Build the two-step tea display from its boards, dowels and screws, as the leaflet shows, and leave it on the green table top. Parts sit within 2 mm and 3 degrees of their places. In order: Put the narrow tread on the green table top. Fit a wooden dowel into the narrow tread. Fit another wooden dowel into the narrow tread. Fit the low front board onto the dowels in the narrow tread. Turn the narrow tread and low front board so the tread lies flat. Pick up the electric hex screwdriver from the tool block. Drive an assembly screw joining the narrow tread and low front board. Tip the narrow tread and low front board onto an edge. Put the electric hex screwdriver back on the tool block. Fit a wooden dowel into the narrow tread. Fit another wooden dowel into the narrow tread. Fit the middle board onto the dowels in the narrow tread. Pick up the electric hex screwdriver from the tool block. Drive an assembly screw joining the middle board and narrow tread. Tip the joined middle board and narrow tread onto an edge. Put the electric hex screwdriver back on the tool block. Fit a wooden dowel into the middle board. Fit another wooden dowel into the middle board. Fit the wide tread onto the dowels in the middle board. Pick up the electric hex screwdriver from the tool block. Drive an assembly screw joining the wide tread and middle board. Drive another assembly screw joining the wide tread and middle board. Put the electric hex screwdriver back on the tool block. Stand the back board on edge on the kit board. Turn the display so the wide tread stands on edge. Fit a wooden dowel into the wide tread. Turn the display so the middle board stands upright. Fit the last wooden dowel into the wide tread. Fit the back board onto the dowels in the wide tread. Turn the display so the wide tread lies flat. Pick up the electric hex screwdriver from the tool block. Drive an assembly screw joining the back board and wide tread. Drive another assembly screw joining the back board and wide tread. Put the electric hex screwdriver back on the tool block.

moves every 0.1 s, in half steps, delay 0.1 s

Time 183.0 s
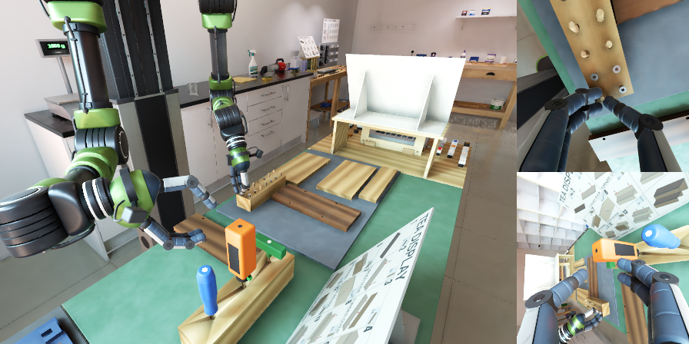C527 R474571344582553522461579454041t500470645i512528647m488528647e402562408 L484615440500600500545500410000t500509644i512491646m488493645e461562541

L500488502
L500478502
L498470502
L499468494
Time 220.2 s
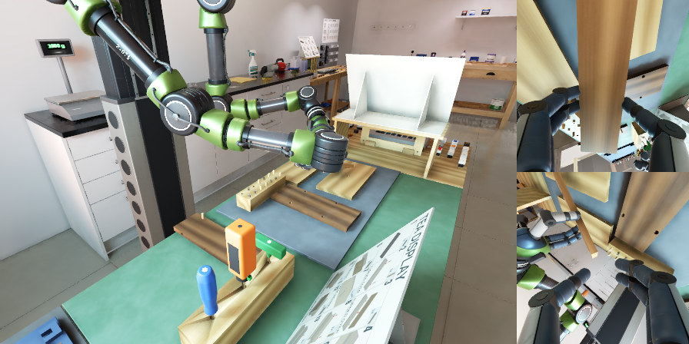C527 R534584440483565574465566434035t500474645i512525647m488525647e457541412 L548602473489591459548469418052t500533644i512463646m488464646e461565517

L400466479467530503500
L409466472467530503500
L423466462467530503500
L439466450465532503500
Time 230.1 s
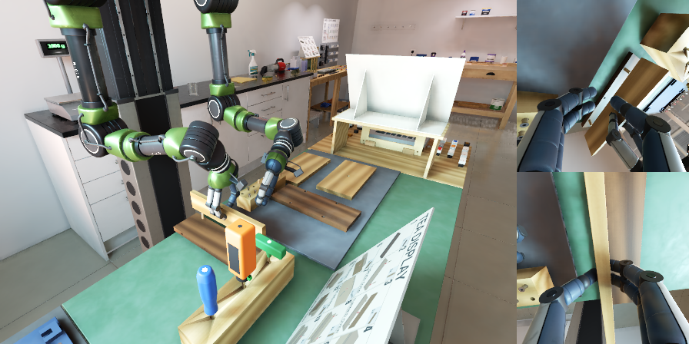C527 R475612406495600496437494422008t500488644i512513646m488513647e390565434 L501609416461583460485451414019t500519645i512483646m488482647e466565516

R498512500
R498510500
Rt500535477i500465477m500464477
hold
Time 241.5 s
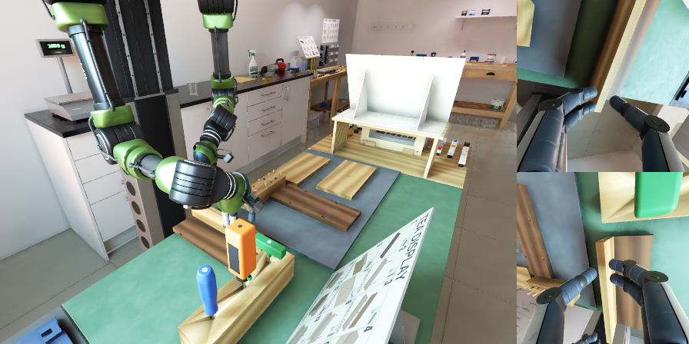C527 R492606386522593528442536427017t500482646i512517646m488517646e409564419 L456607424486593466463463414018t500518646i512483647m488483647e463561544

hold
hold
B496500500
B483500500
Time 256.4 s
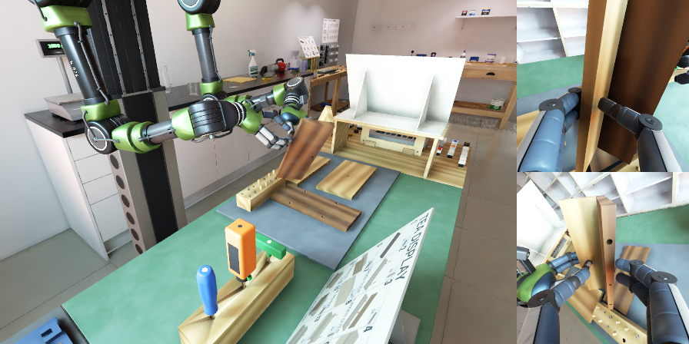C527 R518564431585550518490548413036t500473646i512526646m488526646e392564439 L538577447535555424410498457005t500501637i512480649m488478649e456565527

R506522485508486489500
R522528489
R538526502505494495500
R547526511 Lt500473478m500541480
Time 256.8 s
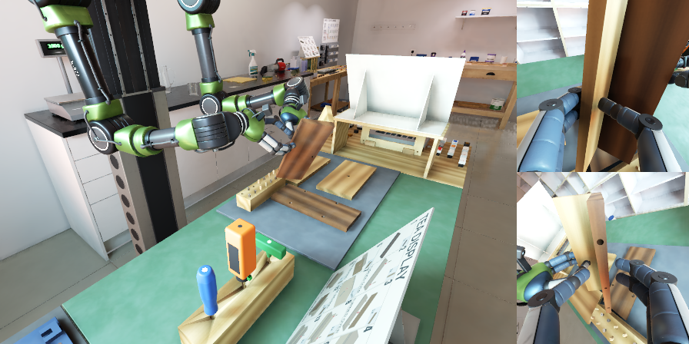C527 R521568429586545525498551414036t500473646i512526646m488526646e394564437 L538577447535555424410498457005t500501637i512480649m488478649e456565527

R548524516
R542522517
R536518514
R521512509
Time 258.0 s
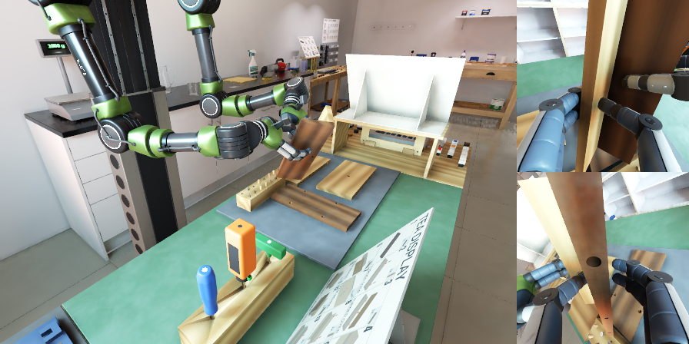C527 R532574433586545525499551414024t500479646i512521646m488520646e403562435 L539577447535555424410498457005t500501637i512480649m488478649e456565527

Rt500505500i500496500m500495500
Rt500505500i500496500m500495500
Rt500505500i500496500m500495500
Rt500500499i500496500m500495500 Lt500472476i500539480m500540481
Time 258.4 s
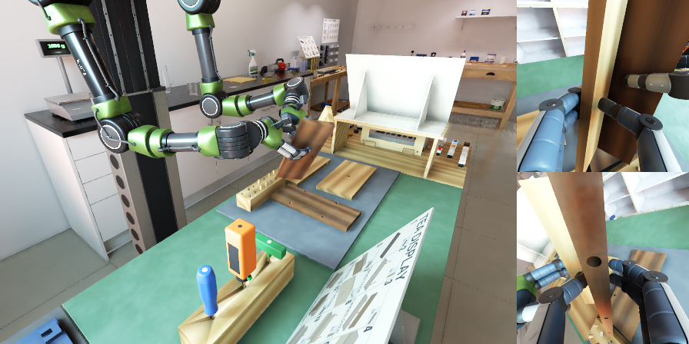C527 R532574433586545525499551414014t500484646i512516646m488514647e403562435 L539577447535555424410498457005t500501637i512480649m488478649e456565527

Rt500499500i500496501m500500499
Ri500495500m500501499
Ri500498500
Rt500517492i500488494m500486495
Rt500533481i500476487m500473488
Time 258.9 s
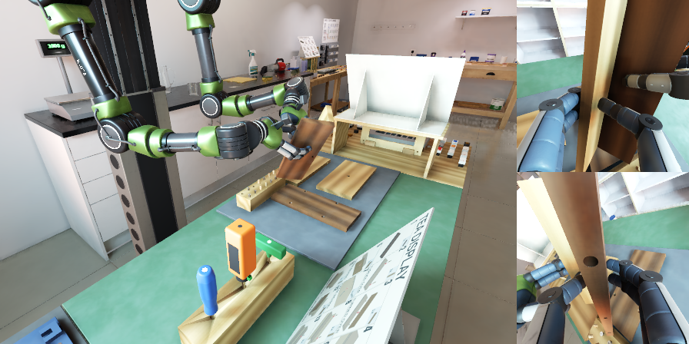C527 R532574432586545525499551414014t500483646i512513647m488514646e403562435 L539577447535555424410498457005t500501637i512479649m488478649e456565527

Rt500541470i500467480m500466481
hold
Rt500539472
Rt500538472
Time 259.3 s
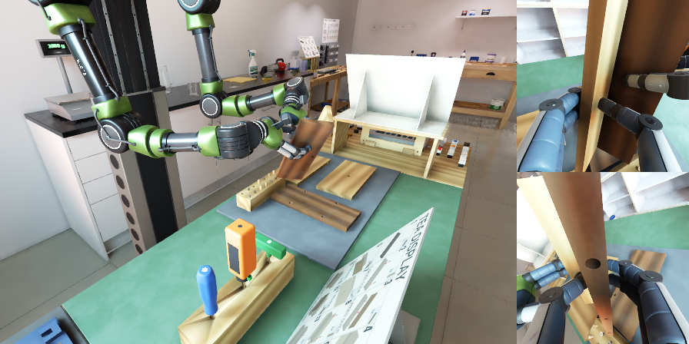C527 R532574433586545525498551414008t500487644i512512646m488512646e403562435 L538577447535555424410498457005t500501637i512480649m488478649e456565527

hold
hold
hold
hold
Lt500472475i500538480
hold
hold
hold
hold
Lt500471474
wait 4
R492498499498498498500
R473498492487494490500t500538473m500467480
R450498486474490484500 L498498502t500477481i500530487m500531488
R432498479467488479500 Lt500491494i500510497m500511497
R425498476463486478500 Lt500498499i500497500m500498499
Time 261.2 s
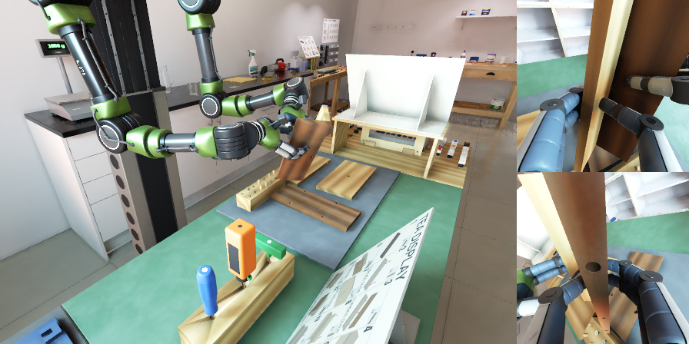C527 R530574432587543524503545411008t500486644i512512646m488510645e401562435 L537577446534555424409497458006t500504638i512482649m488479650e455565528

R421498474463486478500t500540471m500470482 Lt500496498i500492501m500496500
R423498476463484478500 Lt500493496i500490501m500495499
R426498481463484478500 Lt500494496i500492500m500496499
R430500483463482478500 Lt500505501i500494499m500496498
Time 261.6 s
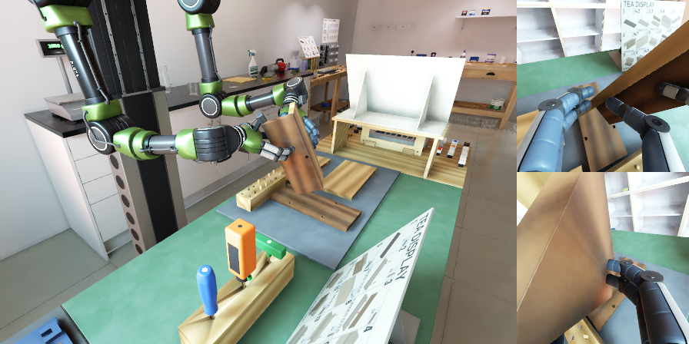C527 R518574427591536521514522403009t500485645i512513646m488509645e392564437 L538577447534555424410497458018t500512641i512479649m488476649e455565528

R431504485461482478500 L504496501t500510503i500498498m500500498
R438498482461484476500m500468481 L495496507t500512505i500501498m500502498
R442498481463486476500t500537474i500466480m500466480 L483478530t500508504m500503499
R444500483463486476500 L472464548t500509502i500497499m500497499
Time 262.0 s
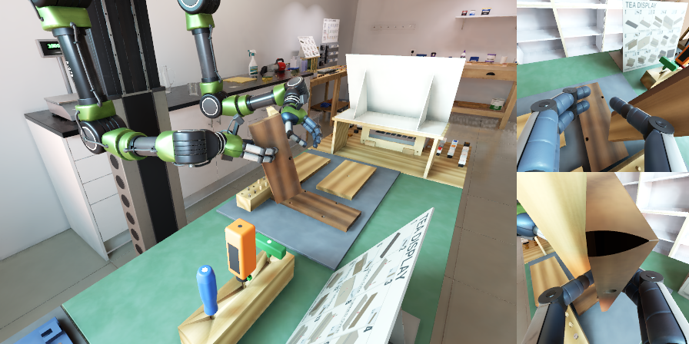C527 R505575424594527522525493403008t500487643i512513646m488512646e384565441 L538577448535555424410497457029t500521644i512475647m488475647e455565528

R446504484463486478500 L469470532498492498500t500516501i500488500m500488500
R446504486463486478500i500466479m500465478 L469490493495484495500t500516501i500486500m500486500
R448506484463486476500 L464510446495478493500
R450508484463486476500 L457520412495478493500
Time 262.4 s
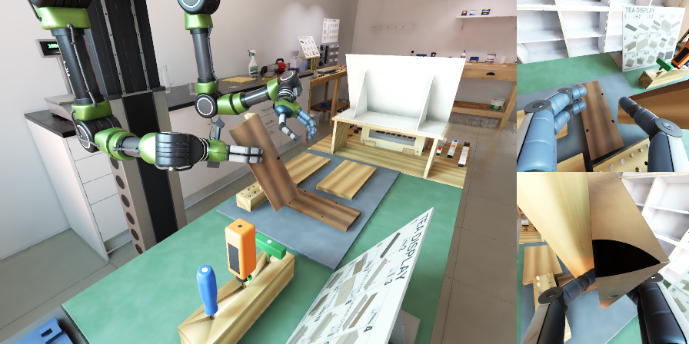C527 R497575421595521525530470409008t500487643i512513646m488512646e380565443 L534572452539554425412498453051t500535645i512466647m488466647e449565530

R452512484465488476500 L449522395495480493500
R452514484465488478500 L446522391495484493500
R453516487463488478500 L442520392495486495500
R455518487463486476500 L439518394495486495500
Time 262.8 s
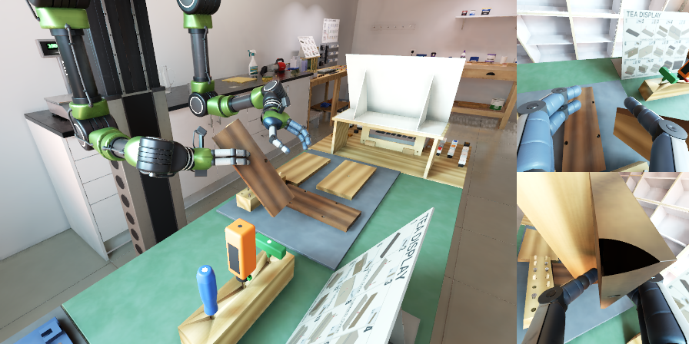C527 R488578418595513529531446421008t500487643i512513646m488512646e377565447 L526576435550550430419500442061t500540646i512461646m488461647e444565534

R457524489463486476500t500536475 L439516394495488495500
R459528488463488476500 L438516391495488495500
R461532488463488478500 L438514391495488495500
R463536488463488478500 L436514391496488497500
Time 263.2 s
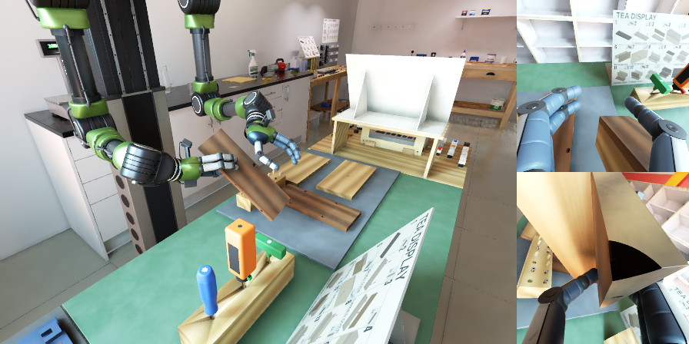C527 R480582416594507534528426439008t500488643i512513646m488512646e375565450 L516580415558547433424501435061t500540646i512461646m488461647e447565533

R467540489463488478500 L436514393496490497500
R469546491463488476500 L436512393496492497500
R471552493465486476500t500535476i500465478m500464477 L433512395496492497500
R471558493463486476500 L433510395496492497500
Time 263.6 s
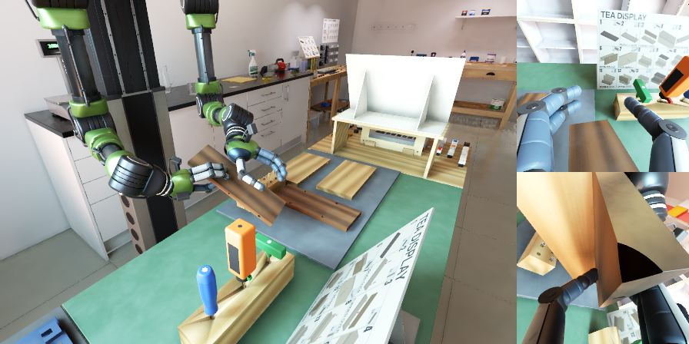C527 R474589413591503540520410460008t500488643i512513646m488512646e374564452 L505583396564544437429501429061t500540646i512461646m488461647e451565524

R475566494463486478500 L433510397496492497500
R479572495463488478500 L433510397496492497500
R483580495463488478500 L433510397496492497500
R484580498465488478500 L431508398498494498500
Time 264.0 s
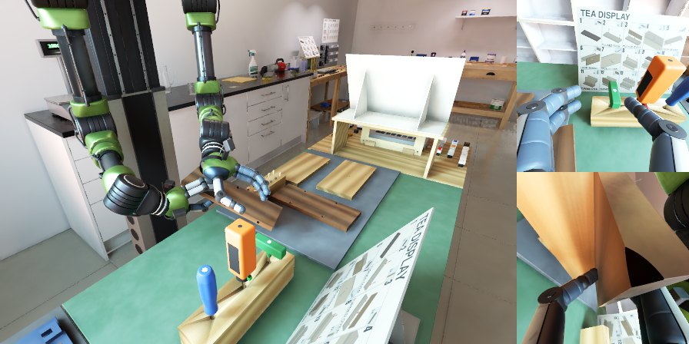C527 R469603412587500549508401486008t500488643i512513646m488512646e375564451 L492585374569542440434501425061t500540646i512461646m488461647e452561504

R490556498476492486500 L433508399498494498500
R496528501 L436508405498494498500
R498506502496500499500t500536477i500467480 L455504436498496500500
L476500472
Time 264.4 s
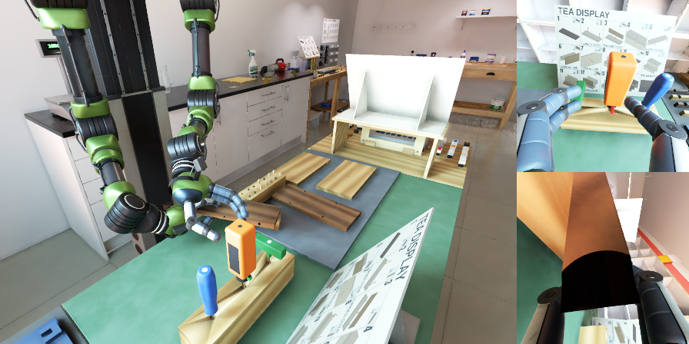C527 R467612411585499553500400499008t500487643i512511646m488512646e376565450 L482587357572540443437501422061t500540646i512461646m488461647e450556489

hold
hold
hold
hold
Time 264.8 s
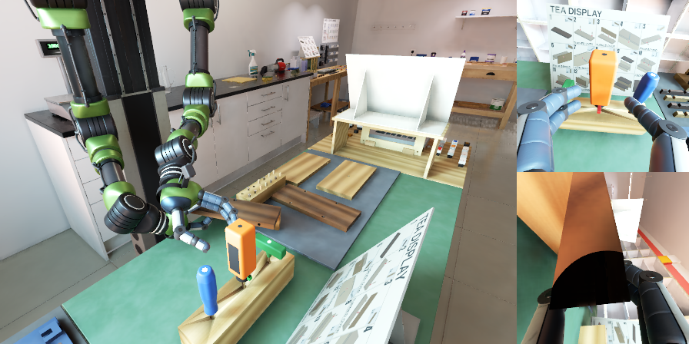C527 R467613411585500553500400500008t500486644i512511646m488511646e376565450 L479587354572540443438501422061t500540646i512461646m488461647e449554485

R500498502
hold
hold
hold
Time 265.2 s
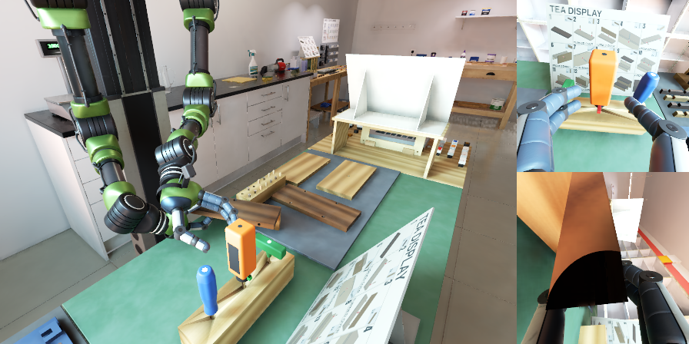C527 R467613411585500553500400500008t500486644i512511646m488511646e376565450 L479587354572540443437501422061t500540646i512461646m488461647e449554485

hold
hold
R503496505 L501500504
hold
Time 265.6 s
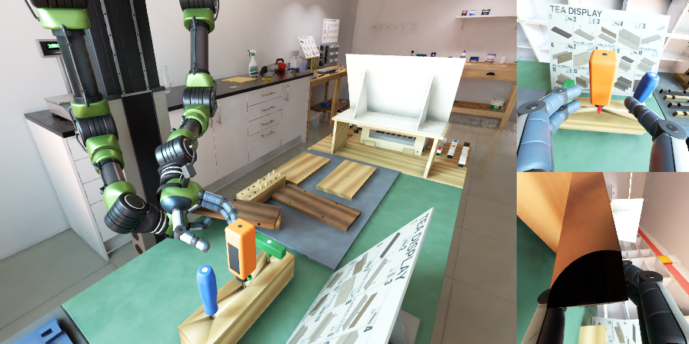C527 R467613411585500553500400500008t500486644i512511646m488511646e376565450 L479587354572540443437501422061t500540646i512461646m488461647e449554485

Rm500464476
hold
hold
hold
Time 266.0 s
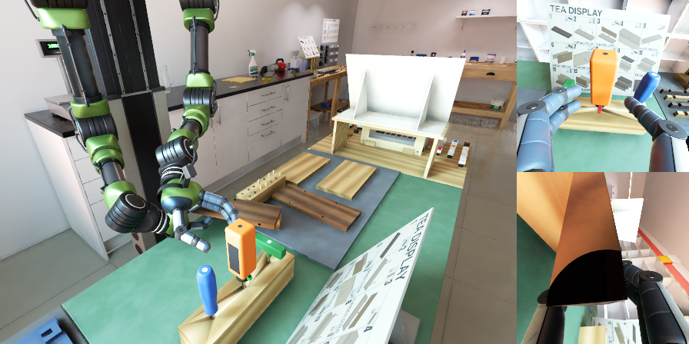C527 R468612412585500553500400500008t500486644i512511646m488511646e376565450 L479588354572540443437501422061t500540646i512461646m488461647e449554485

hold
hold
hold
hold
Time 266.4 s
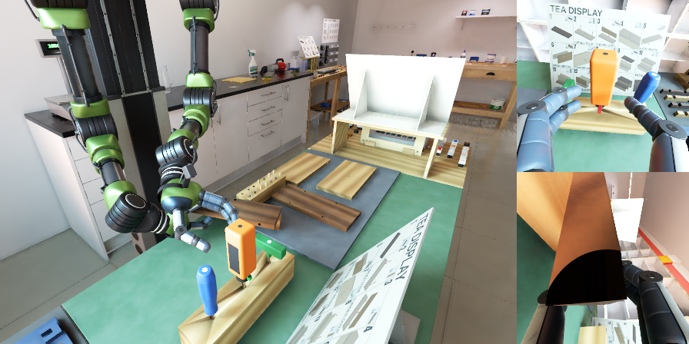C527 R468612412585500553500400500008t500486644i512511646m488511646e376565450 L479588354572540443437501422061t500540646i512461646m488461647e449554485

hold
hold
hold
hold
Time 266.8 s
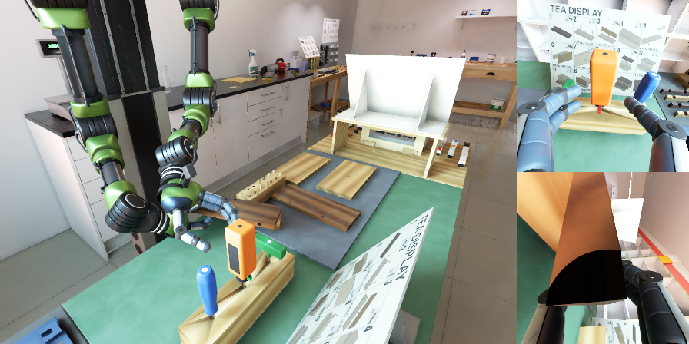C527 R468612412585500553500400500008t500486644i512511646m488511646e376565450 L479588354572540443437501422061t500540646i512461646m488461647e449554485

hold
hold
R497502504500514498500
R493508505500528498500
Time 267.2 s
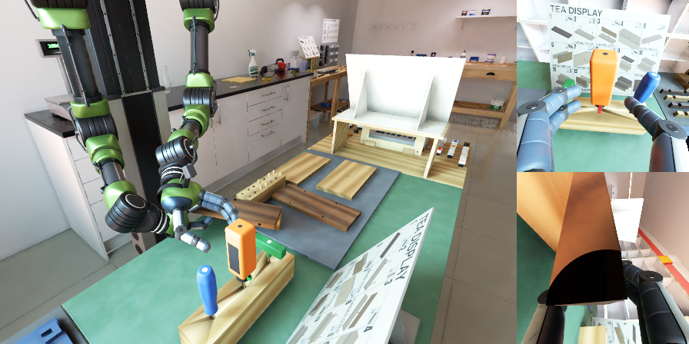C527 R468612412585500553500400500008t500486644i512511646m488511646e376565450 L479588354572540443437501422061t500540646i512461646m488461647e449554485

R491512507500536498500
R491510505500538498500
R491510505501540496500
R491510505501536496500
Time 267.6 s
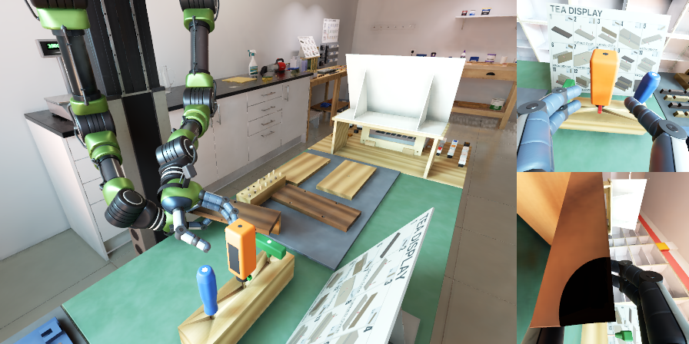C527 R467614412594498533498400500008t500486644i512511645m488510645e369563460 L479587354572540443437501422061t500540646i512461646m488461647e449554485

R494508501500518500500
R498504500500498502500
R501502496500484502500
R502500498498478502500
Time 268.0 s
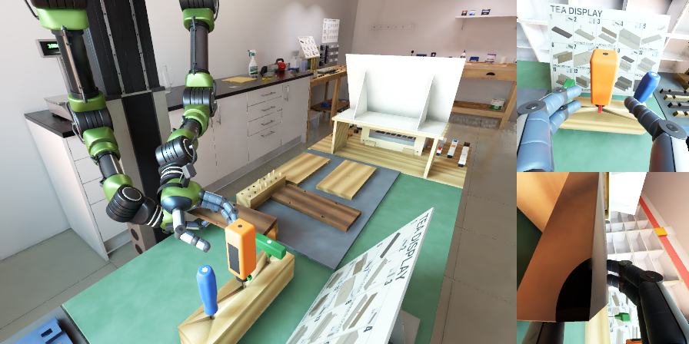C527 R466616412597497524497400500008t500485644i512511645m488510645e367562462 L479587354572540443437501422061t500540646i512461646m488461647e449554485

R502500498497476504500
R502500500499476504500
R502500502499476504500
R502502502499476504500i500469481
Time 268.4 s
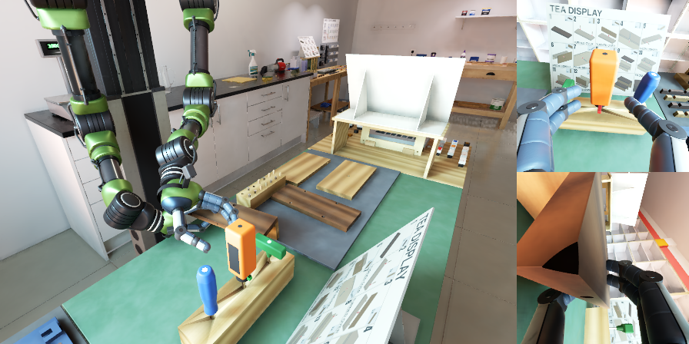C527 R466616411593498538498400499008t500485644i512511645m488510644e373564456 L479588354572540443437501422061t500540646i512461646m488461647e449554485

R502502502499474504500
R502500502499476504500
R499500504498482502500
hold
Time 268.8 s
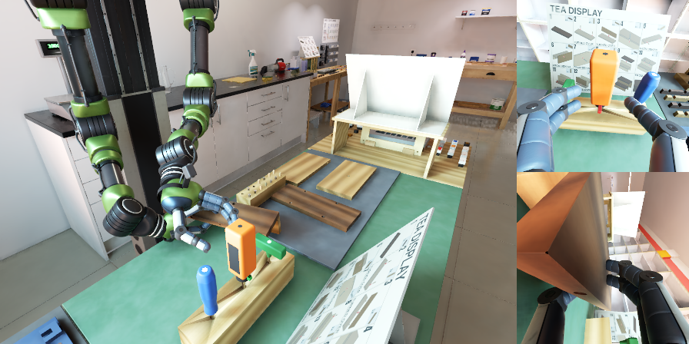C527 R466616410587499549499400499008t500485645i512511645m488509644e376565451 L479588354572540443437501422061t500540646i512461646m488461647e449554485

hold
hold
hold
hold
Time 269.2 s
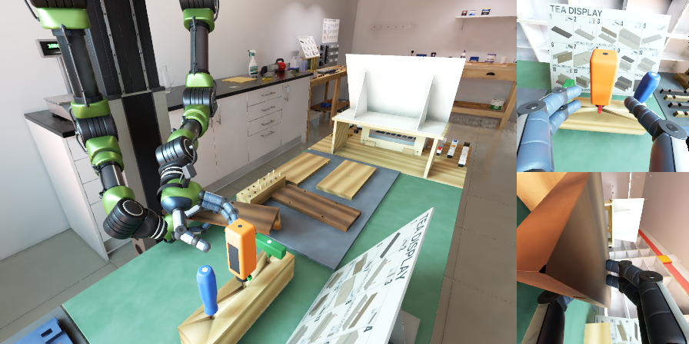C527 R466616411585499553499400500008t500485645i512510645m488509644e377565449 L479588354572540443437501422061t500540646i512461646m488461647e449554485

hold
hold
hold
Rt500539474i500470482m500467478
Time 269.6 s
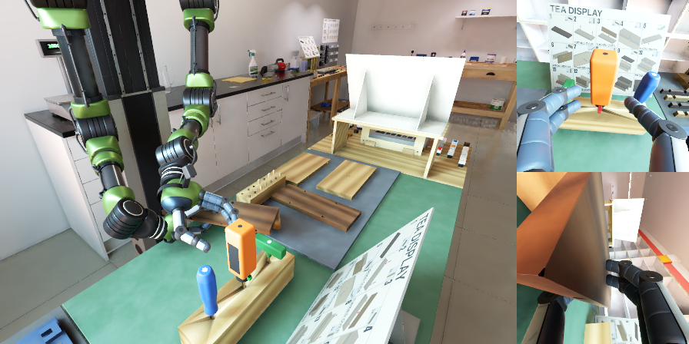C527 R466616411585499553499400500008t500485645i512510645m488509644e377565449 L479588354572540443437501422061t500540646i512461646m488461647e449554485

hold
hold
hold
hold
